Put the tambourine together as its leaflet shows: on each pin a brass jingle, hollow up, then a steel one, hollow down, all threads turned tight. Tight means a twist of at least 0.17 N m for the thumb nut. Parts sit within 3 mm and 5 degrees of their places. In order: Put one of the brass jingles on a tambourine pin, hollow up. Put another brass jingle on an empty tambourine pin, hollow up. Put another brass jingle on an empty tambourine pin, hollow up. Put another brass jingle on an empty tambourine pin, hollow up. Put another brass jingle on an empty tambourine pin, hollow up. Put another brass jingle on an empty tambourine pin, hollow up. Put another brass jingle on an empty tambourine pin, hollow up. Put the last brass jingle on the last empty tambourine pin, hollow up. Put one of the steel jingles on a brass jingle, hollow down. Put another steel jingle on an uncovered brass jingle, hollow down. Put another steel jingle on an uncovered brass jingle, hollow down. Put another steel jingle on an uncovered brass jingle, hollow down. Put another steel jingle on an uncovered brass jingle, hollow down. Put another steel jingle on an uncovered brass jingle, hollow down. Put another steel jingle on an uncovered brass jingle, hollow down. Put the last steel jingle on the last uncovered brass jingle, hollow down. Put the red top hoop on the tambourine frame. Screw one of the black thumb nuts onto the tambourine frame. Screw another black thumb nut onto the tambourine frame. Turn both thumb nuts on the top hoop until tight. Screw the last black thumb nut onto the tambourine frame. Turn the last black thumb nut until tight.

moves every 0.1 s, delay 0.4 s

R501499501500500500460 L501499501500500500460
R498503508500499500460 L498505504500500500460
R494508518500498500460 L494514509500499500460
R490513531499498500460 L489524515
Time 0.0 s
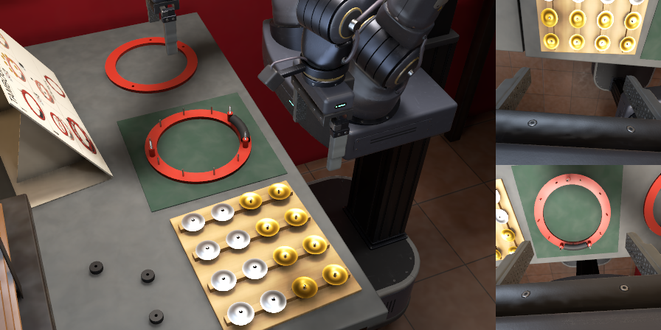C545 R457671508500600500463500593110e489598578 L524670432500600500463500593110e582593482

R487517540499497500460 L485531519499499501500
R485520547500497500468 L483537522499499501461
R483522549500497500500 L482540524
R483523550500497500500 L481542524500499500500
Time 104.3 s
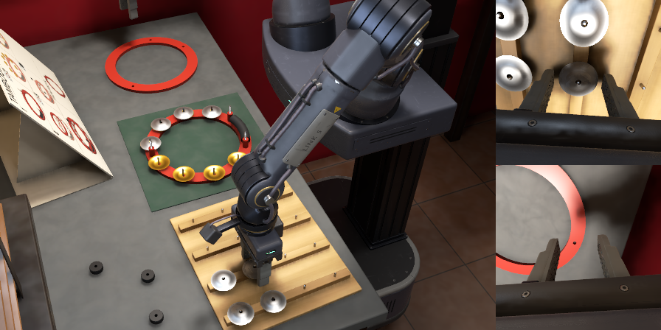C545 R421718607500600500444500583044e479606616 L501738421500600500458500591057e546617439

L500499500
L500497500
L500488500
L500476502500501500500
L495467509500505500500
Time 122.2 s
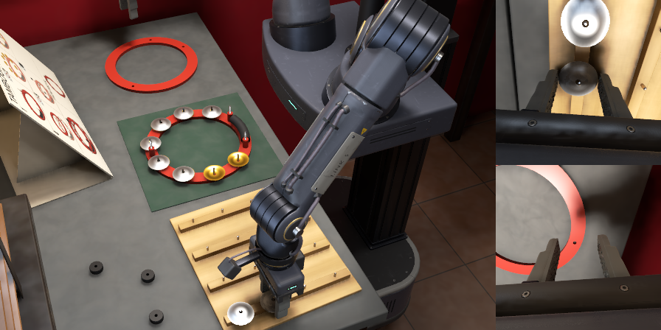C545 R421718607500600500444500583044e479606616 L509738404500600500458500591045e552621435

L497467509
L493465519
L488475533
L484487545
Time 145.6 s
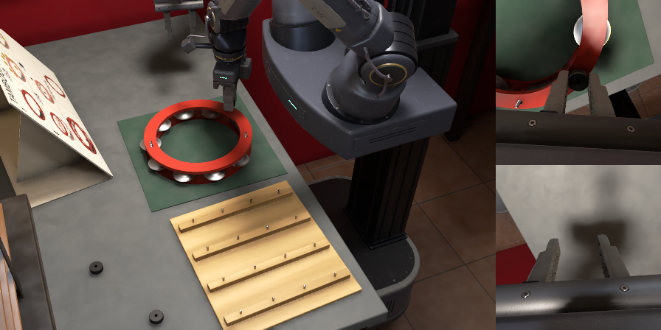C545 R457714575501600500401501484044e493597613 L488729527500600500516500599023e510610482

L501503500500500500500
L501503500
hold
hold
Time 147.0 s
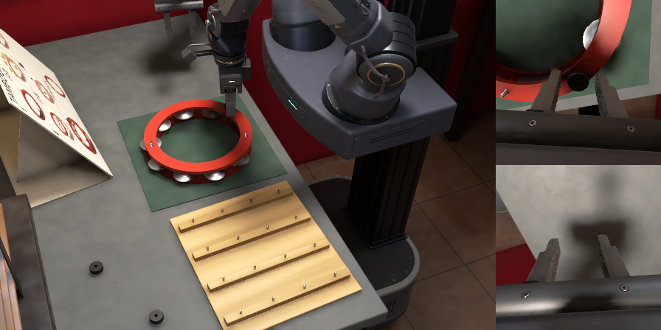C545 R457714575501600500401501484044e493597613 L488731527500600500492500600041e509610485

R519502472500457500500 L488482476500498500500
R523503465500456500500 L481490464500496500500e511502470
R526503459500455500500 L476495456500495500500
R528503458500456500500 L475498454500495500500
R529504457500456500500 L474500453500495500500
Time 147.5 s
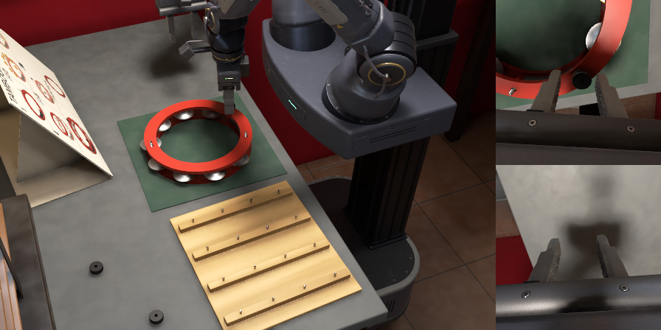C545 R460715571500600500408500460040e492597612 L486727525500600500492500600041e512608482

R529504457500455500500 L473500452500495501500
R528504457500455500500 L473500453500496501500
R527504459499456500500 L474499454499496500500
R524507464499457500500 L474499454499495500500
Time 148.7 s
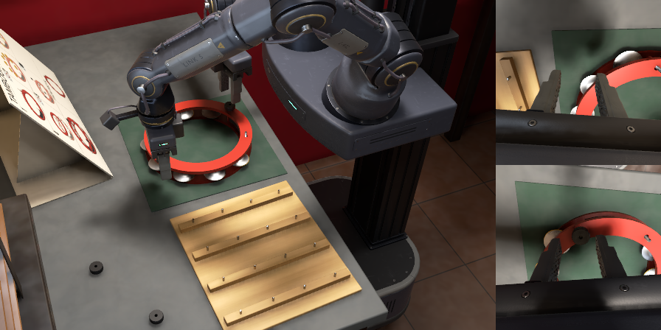C545 R488723528500600501554501416040e472609580 L454724469500600500472500596041e516620455

L473500454500496501500
L474502454500495501500
L474506457499495500500
L479513465499495500500
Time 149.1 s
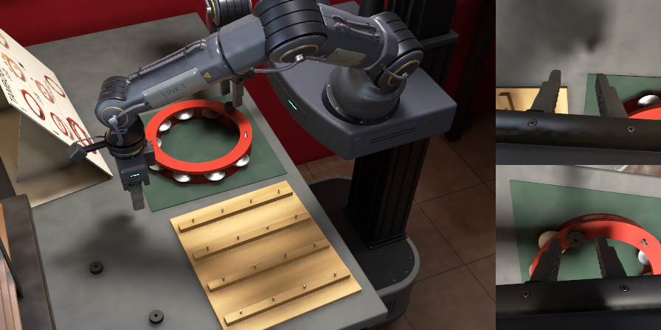C545 R488724527500600501555501416040e471610579 L443724450500600500465500594041e512629450

L485520474499495501500
L493522486
L497521494
L499513500
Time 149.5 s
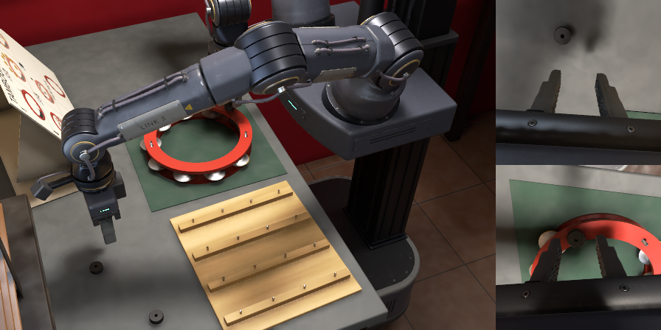C545 R488724527500600500555501416040e471610579 L432726430500600501459500591041e505642448

L501504501500499500500
hold
hold
hold
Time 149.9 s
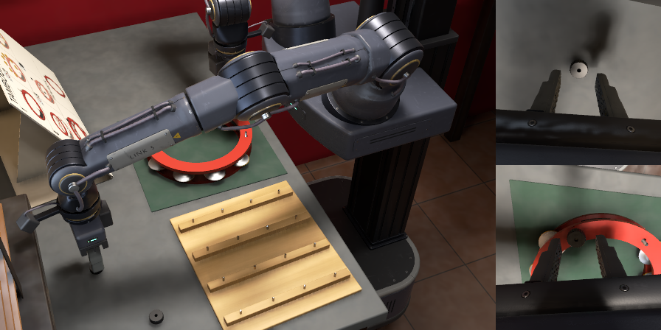C545 R488724527500600500555501416040e471610579 L428735423500600500456500590041e500654448

hold
hold
R500499502
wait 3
R500507501 L500506501
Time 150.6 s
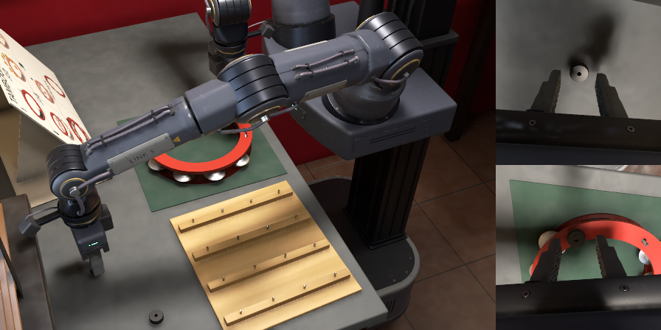C545 R488724527500600501555501416040e471610579 L428736423500600500455500589041e499655448

R499514501499500500500 L500513501499500500500
R499515501 L501515501
R499512501 L501511501
L501505502
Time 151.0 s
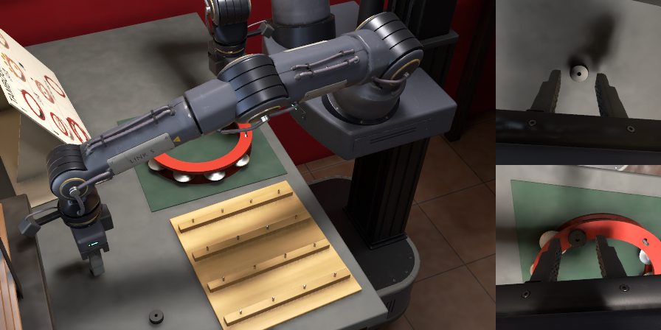C545 R488724527500600500555501416040e471610579 L428736423500600500455500589041e499655448

R501502501
R501500501500500500500 L501499501
R500500501500500500460 L501499501500500500460
hold
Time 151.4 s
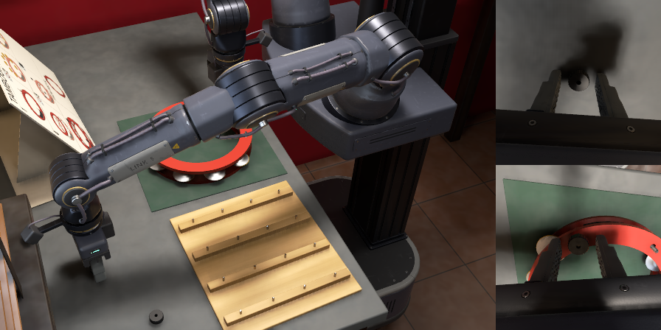C545 R487730527500600500555500416040e469612576 L428742423500600500455500589041e499658449

hold
hold
R501499501
hold
L501497501
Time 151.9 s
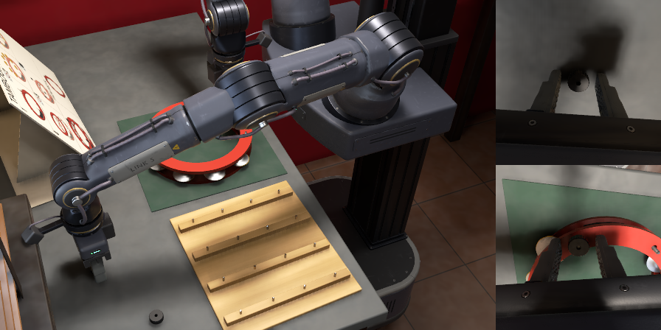C545 R487731527500600500555500416034e469613576 L428742423500600500455500589041e498659449

L501487501
L501476501
L500469501
L501471501
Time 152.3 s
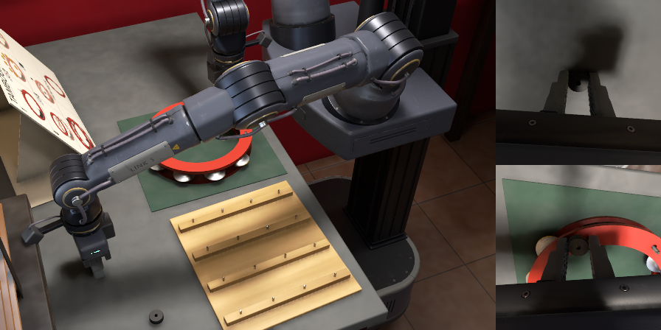C545 R487730527500600500555500416024e469613576 L428742423500600500455500589023e498659449

L501480501
hold
hold
hold
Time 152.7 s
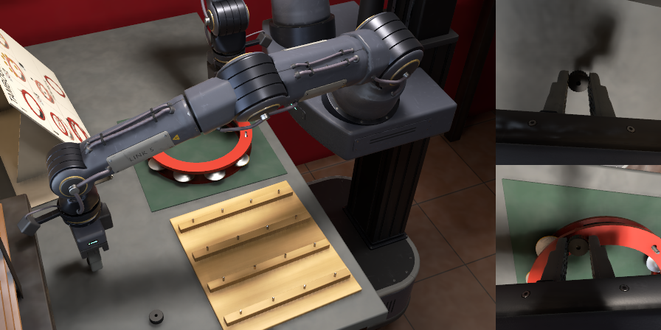C545 R487730527500600500555500416024e469613576 L428734423500600500455500589023e499654449

L502490503500496500500
L503482508500492501500
L505482517500487501500e508480500
L508487527500484500500e509478501
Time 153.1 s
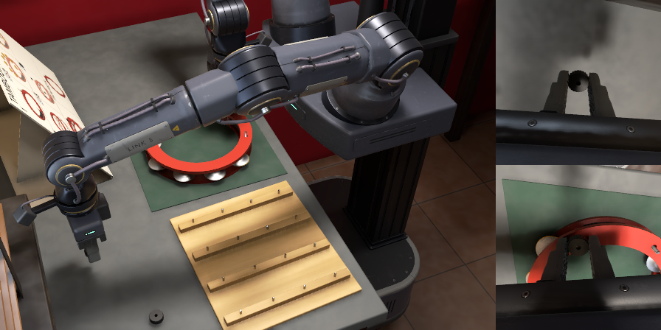C545 R487730527500600500555500416024e469613576 L428729423500600500455500589023e500652449

L510492534500482499500
L511494538500482500500
L511497540500482500500
L511498540500482500500
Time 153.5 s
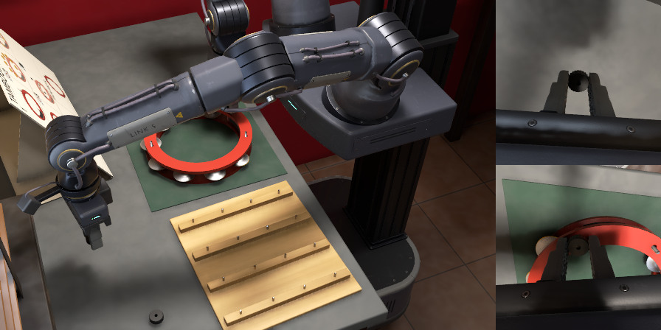C545 R487730527500600500555500416024e469613576 L429724428499600500443500582023e502646449

L511499540500481500500
L511499540500481500500
L511499541501481500500
L511499539501482500500
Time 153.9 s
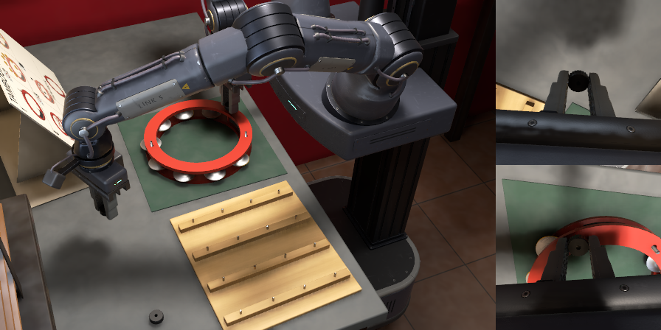C545 R487730527500600500555500416024e469613576 L433722443500600499424500564023e506635452

L511499540500481500500
L511499541500481500500
L511499540500482500500
L512499539500482500500e499490517
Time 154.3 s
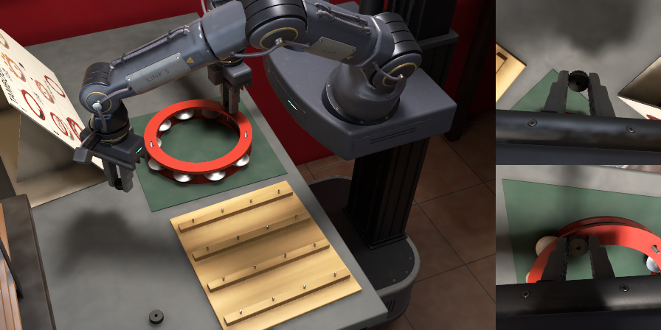C545 R487730527500600500555500416024e469613576 L437722460500600500409500542023e507627459

L511499538500482500500
L510499534500482500500
L508499530500481500500
L507499525500481500500
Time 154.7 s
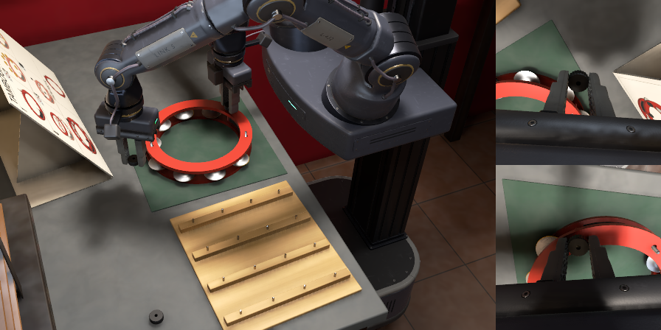C545 R487730527500600500555500416024e469613576 L442722476500600499401500516023e507620467

L506499521501482500500
L506499517501483500500
L504499510500489500500
hold
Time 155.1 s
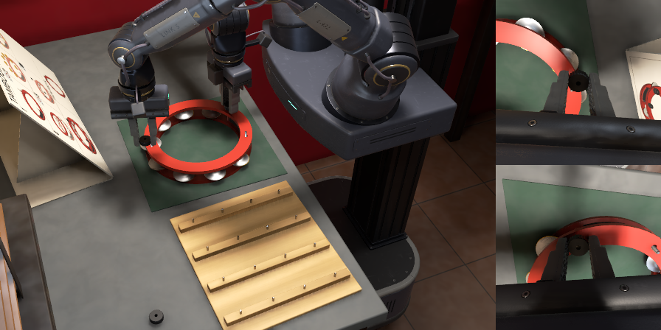C545 R487730527500600500555500416024e469613576 L445722489500600499400500493023e506616474

hold
R501499500
L500501501500500500500
L499505503
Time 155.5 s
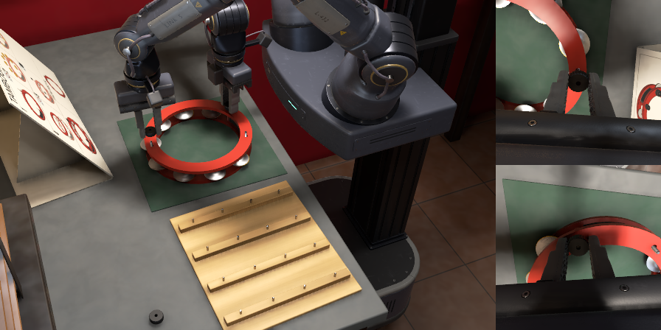C545 R487730528500600500555500416024e469613576 L447722496500600500405500470023e506614480

L499510506
L499512506
L500512504500499500500
L500508501500492501500
L500504500500485501500
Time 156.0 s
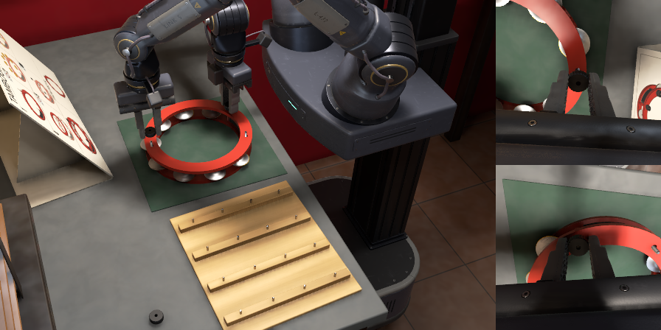C545 R487730528500600500555500416024e469613576 L447723496500600500405500470023e505615480

L501502500500482500500
L501502500500481500500
L501502501500481500500e497501503
L501502500500482500500
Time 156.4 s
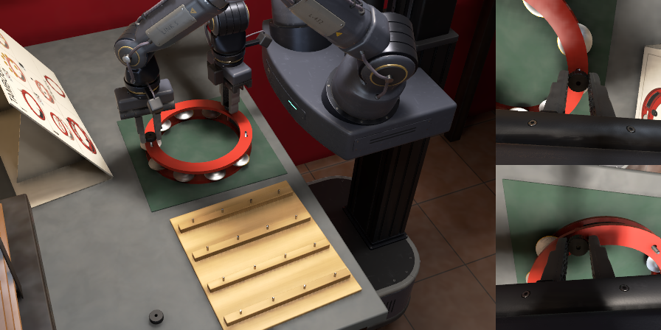C545 R487730528500600500555500416024e469613576 L446728498500600500406500466023e503617482

L501503500500489500500
L501503500
L501503501
L501503501500500500500
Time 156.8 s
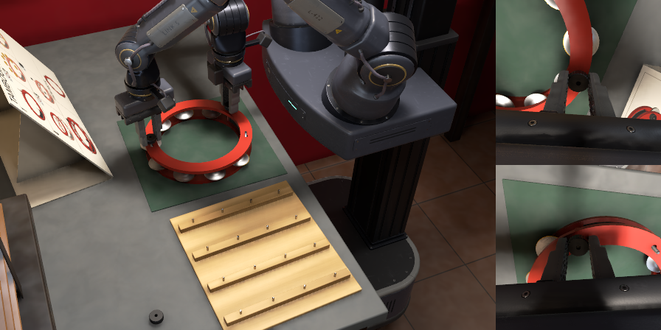C545 R487730528500600500555500416024e469613576 L446729498500600500419500442023e502617484

hold
hold
R501500500500523500500 L501500500500522500500
R501501500500546500500 L501500500500544500500
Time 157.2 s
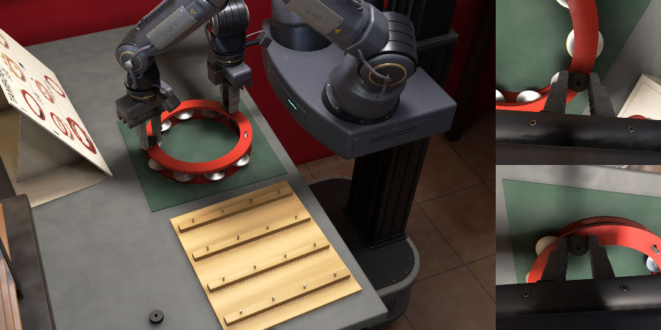C545 R487730528500600500555500416024e469613576 L446731498500600500425500434023e501617485

R501501500500557500500 L501500500500555500500
R501501500500557500500 L501500500500554500500
R501501500500558500500 L501500500500554500500e500510479
R501501500500558500500 L501500500500555500500
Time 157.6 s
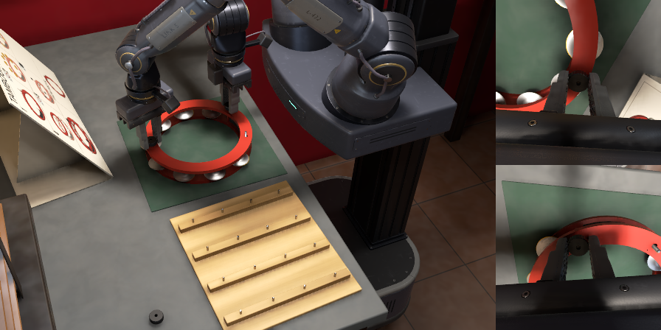C545 R487730528500600500546500411024e470612575 L446731498500600500419500442023e501618484

R501501500500558500500 L501500500500555500500
R501501500500557500500 L501500500500554500500
R501501500500558500500 L501500500500555500500
R500501500500557500500 L501500500500554500500
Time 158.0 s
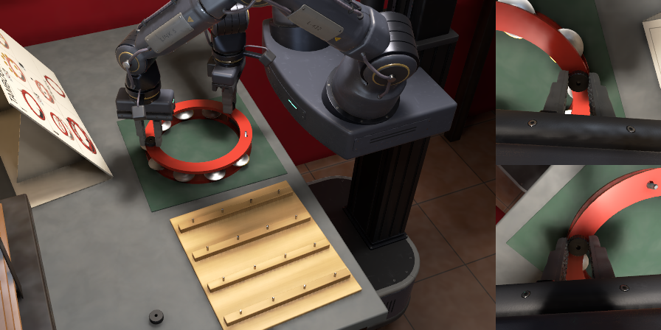C545 R487731528500600500467500406024e477608571 L446731498500600500401500516023e501621477

R500501500500558500500 L501500500500554500500e500513482
R500501500500558500500 L501500500500554500500
R500501500500557500500 L501500500500554500500
R500501500500558500500 L501500500500555500500
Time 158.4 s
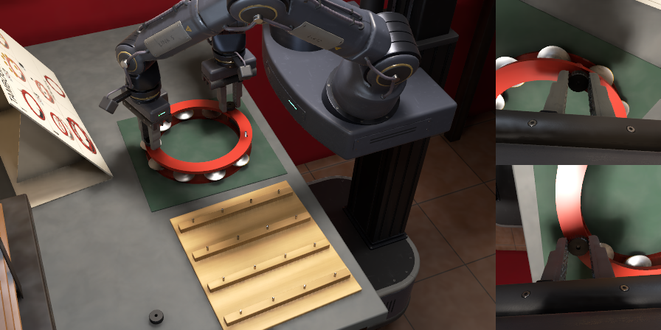C545 R487731528500600500412500452024e485604567 L446731498500600500434500575023e501624470

R500501500500557500500 L501500500500554500500
R500501500500558501500 L501500500500555500500e499514486
R500501500500559501500 L501500500500556500500
R500501500500558500500 L501500500500555500500
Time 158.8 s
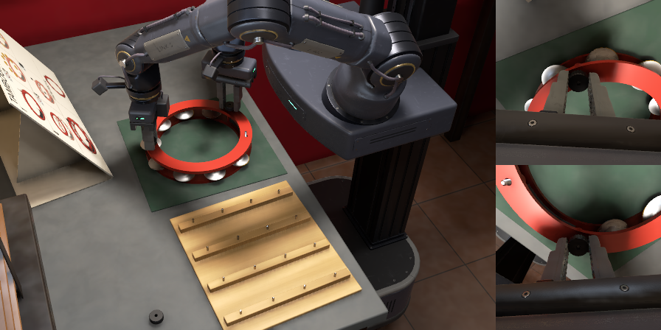C545 R487731528500600500409500542024e493602562 L446731498500600500516500599023e502629463

R500501500500557500500 L501500500500554500500
R500501500500557501500 L501500500500554500500
R500501500500558501500 L501500500500555500500e499515490
R500501500500559500500 L501500500500555500500
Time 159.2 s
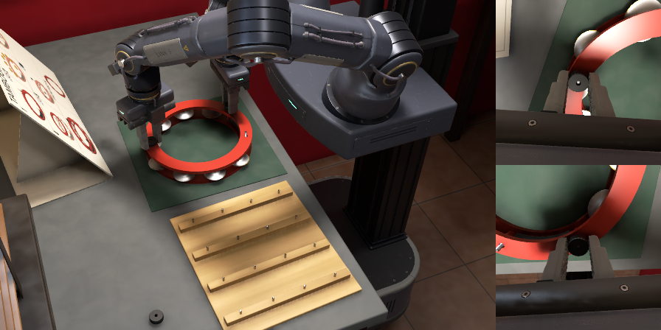C545 R487731528500600500459500591024e501601557 L446731498500600500575500566023e502634458

R500501500500559500500 L501500501500555500500
R500501501500558500500 L501500501500555500500
R500501501500558500500 L501500501500555500500e499513493
R500501501501559500500 L501500501500556500500
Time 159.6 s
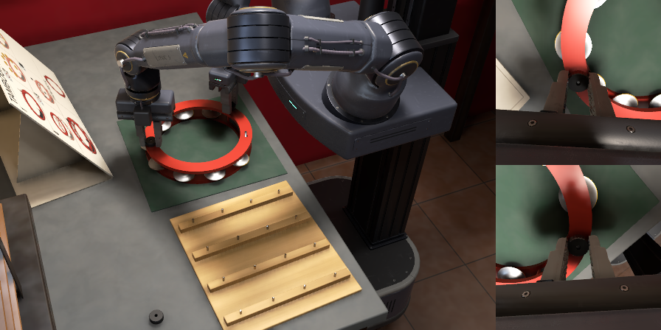C545 R487731527500600500547500588024e509601553 L446731497500600500599500484023e502638454

R500501501501558500500 L501500501500555500500
R500501501500554500511 L501500501500551500513e500510495
R500501500500536501500 L501500501500534500500
hold
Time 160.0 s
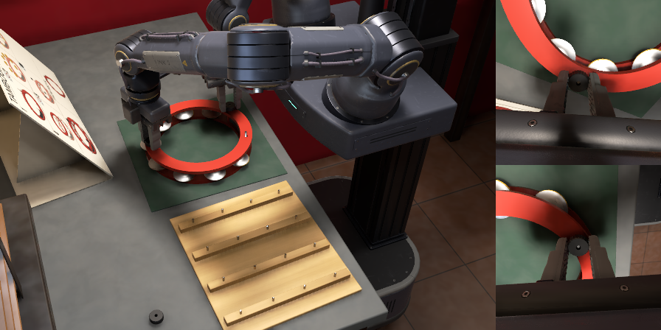C545 R487731527501600500597500525024e518603548 L446731497500600500559500419023e502643451

L501500501500502500500
R501499501500500500500
hold
hold
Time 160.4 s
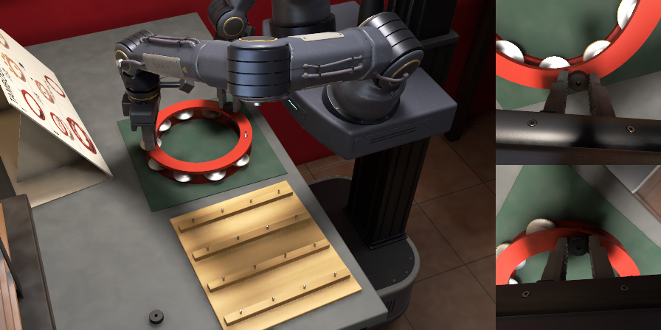C545 R487731527501600500591499459024e527606543 L446731497500600500499500400023e502646449

R501500501
L500500501
hold
hold
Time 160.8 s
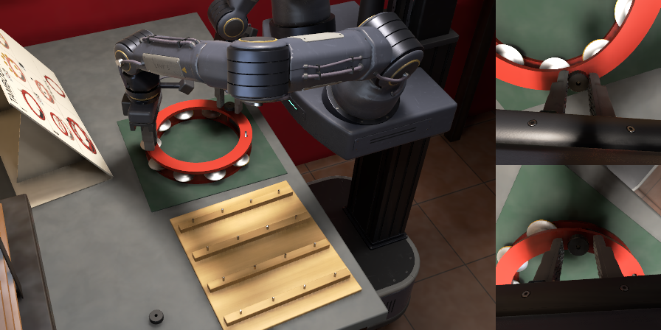C545 R487731527500600500589500454035e527606542 L446731497500600500494500400023e502646449

hold
R501499501500477500500 L501499501500478500500
R501499501500454500500 L501499501500456500500e500493504
R500499501500443500500 L500499501499446500500
R500500501500444500500 L500499501499446500500
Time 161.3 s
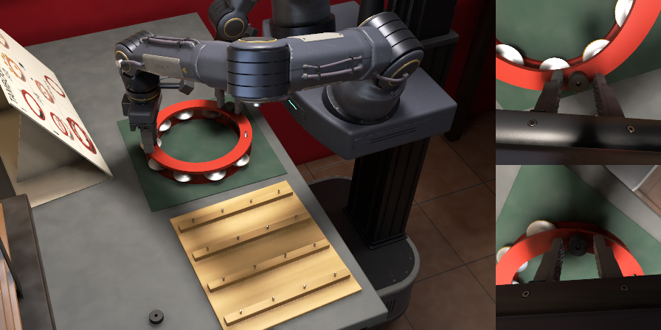C545 R487731527500600500589500454035e527606542 L446731497500600500494500400036e502647449

R500500501500444500500 L500498501500446501500e500491505
R501499501500443500500 L501499500500446500500
R501499501500443499500 L501500500500446500500
R501499501500444499500 L501499501500446500500
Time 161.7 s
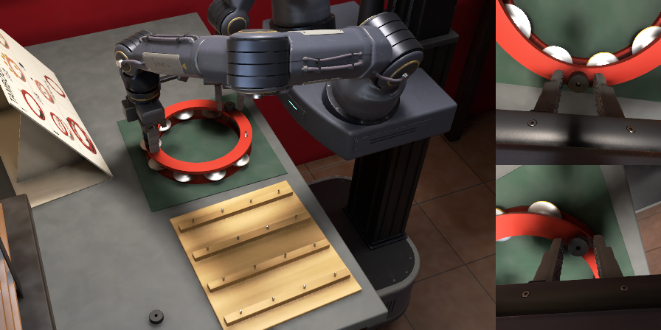C545 R487731527500600500599500515035e521604546 L446732498501600500551500414036e502644451

R500499501500443500500 L501499501500445500500e500491507
R500499500500443500500 L501499501500445500500
R501500501500443500500 L501499500500445500500
R501500501500443500500 L500498501500445500500
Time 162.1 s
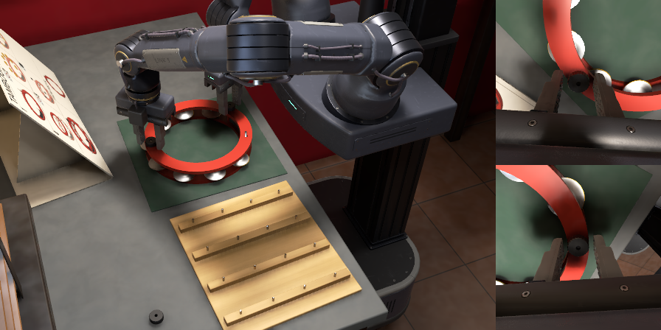C545 R487731527500600501557499582035e512602551 L446731497500600500597500474036e502639454

R501500501500444500500 L501499501500446500500e499491510
R500499500500443500500 L501499501500445500500
R500499501500443500500 L501500500500445500500
R501499501500444500500 L500499501500446500500
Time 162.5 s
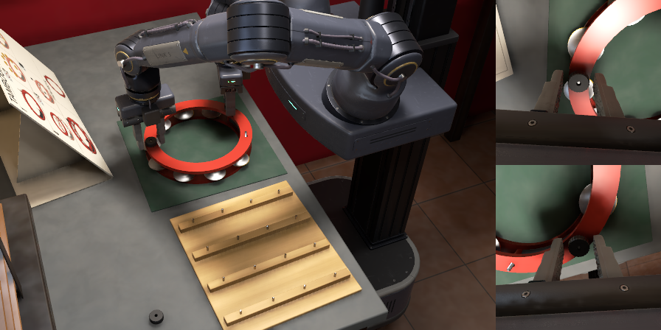C545 R487731527500600500488500599035e504601556 L446731497500600500591500542036e502635457

R501500501500443500500 L501499501500445500500e499491511
R501500501500442500500 L501499500500445500500
R501499501500443500500 L501499500500446500500
R501499500500443500500 L501499501500445500500
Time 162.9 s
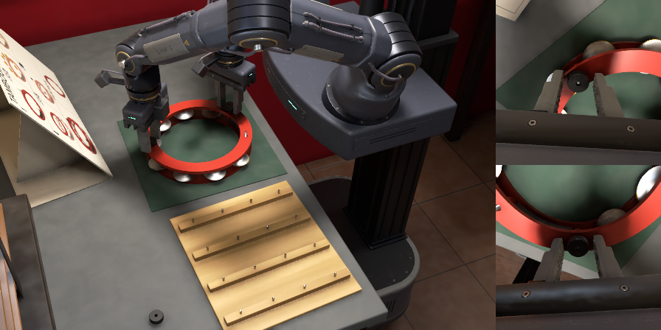C545 R487731527500600500414500550035e496602560 L446731497500600500525500597036e502630462

R501499501500443500500 L501499501500445500500
R501500500500444500500 L501499500500446500500e499493514
R501500501500444500500 L500499500500446500500
R501500500500443500500 L501499500500446500500
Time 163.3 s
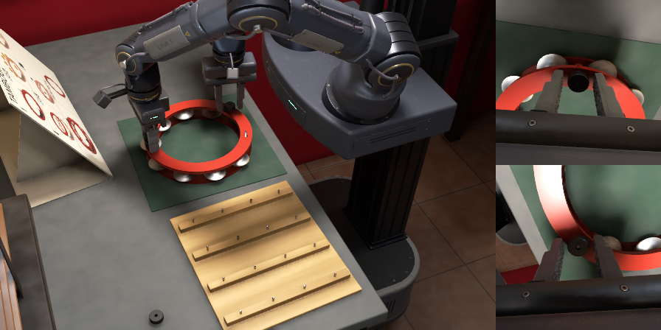C545 R487731527500600500405500470035e487603565 L446731497500600500449500586036e501626467

R501499500500442500500 L501499501500445500500
R500499500500443500500 L501499501500446500500
R500500501500443500500 L501499500500446500500e499495516
R501500501500447500500 L501499500500449500500
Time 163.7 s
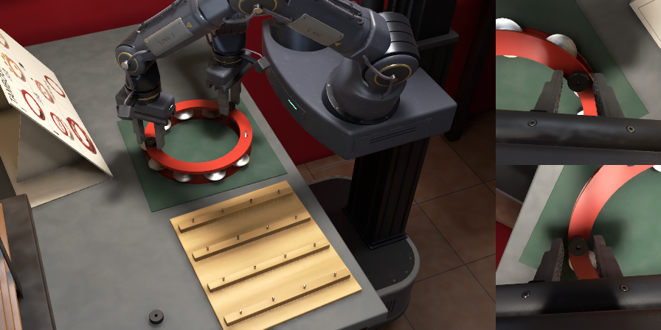C545 R487731527500600500447500415035e479607570 L446731497500600500406500535036e501622474

R501499500500466500500 L501499500500467500500
R501499500500486500500 L501499501500487500500
hold
R501500500500500500465 L501500500500500500465
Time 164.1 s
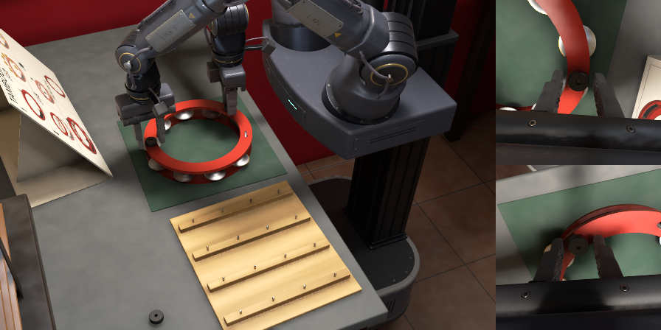C545 R487731528500600500536500407035e471611574 L446731497500600500413500450036e501619482

hold
hold
hold
hold
hold
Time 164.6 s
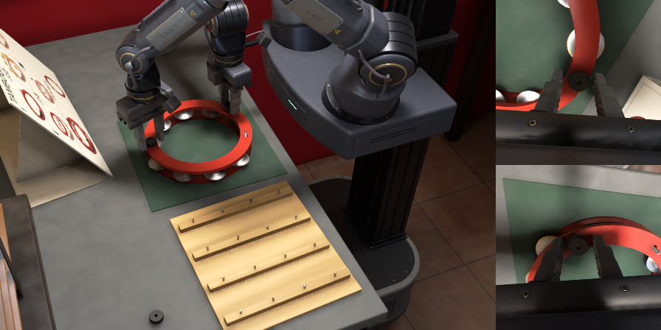C545 R487731527500600500555500417035e469613576 L446731498500600500425500433036e501618484

hold
hold
R501500501500522500500 L501499500500522501500
R501500501500544500500 L501499500500544501500
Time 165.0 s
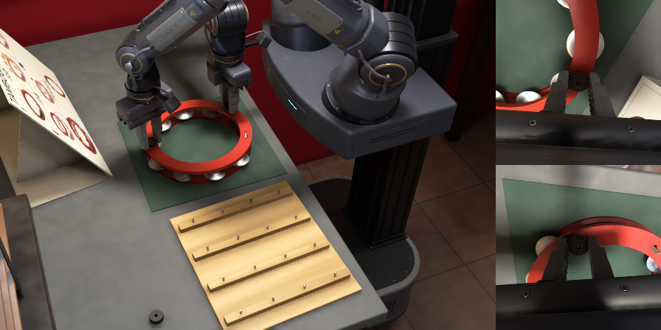C545 R487731527500600500555500416022e469613576 L446731497500600500425500434023e501618484

R501500501500554500500 L501499500500554500500e500508480
R501500501500554500500 L501499500500554500500
R501500501500555500500 L501499501500555500500
R501500500500554500500 L501499501500554500500
R501500500500554500500 L501499501500554500500e500510480
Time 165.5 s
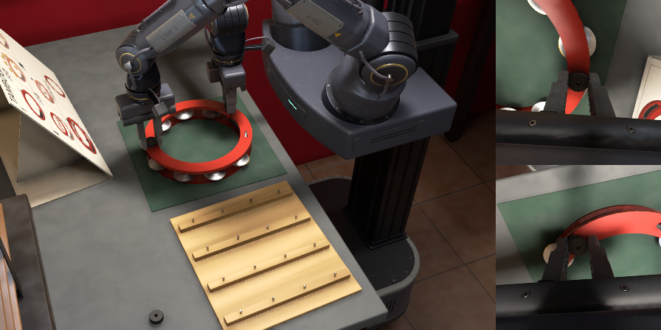C545 R487731527500600500519500402022e471611574 L446731497500600500406500467023e501618482

R501500500500554500500 L501499500500554500500
R501500500500555500500 L501499500500555500500
R501500500500554500500 L501499500500554500500
R501500500501554500500 L501499500500554500500
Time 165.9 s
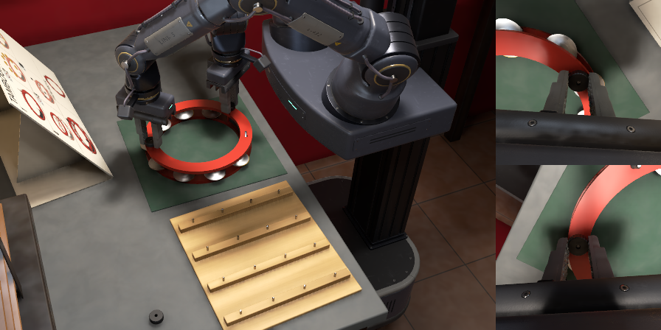C545 R487731528500600500444500417022e478607571 L446731498500600500410500544023e501622474

R501500500501555500500 L501499500500555500500e500513484
R500500500500555500500 L501499501501555500500
R500500500500556500500 L501499501501555500500
R500500500500555500500 L501499501500555500500
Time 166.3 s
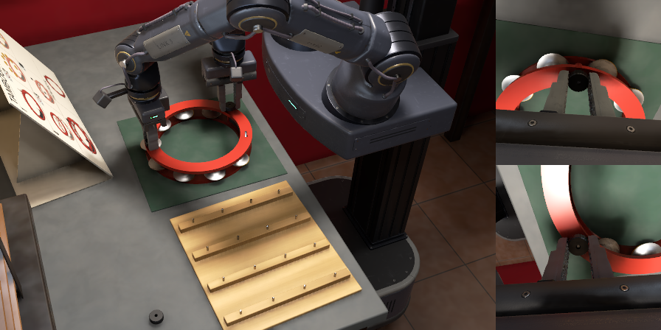C545 R487731528500600500402500481022e485604566 L446731497500600500467500594023e501626467

R500500500500554501500 L501499501500555500500
R500500500500554501500 L501499501500554500500e500514487
R500500500500554500500 L501499501500555500500
R500500500500554500500 L501499501500555500500
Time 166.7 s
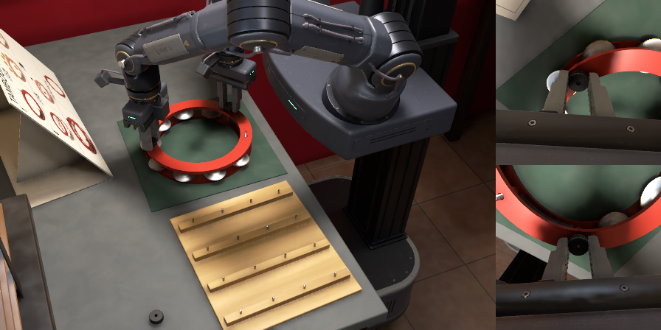C545 R487731528500600500418500557022e493602562 L446731497500600500544500590023e502630461

R500500501500554500500 L501499501500554500500
R500500501501556500500 L501499501500555500500
R500500501501554500500 L501499501500554500500e500513491
R501500501501554500500 L501499501500555500500
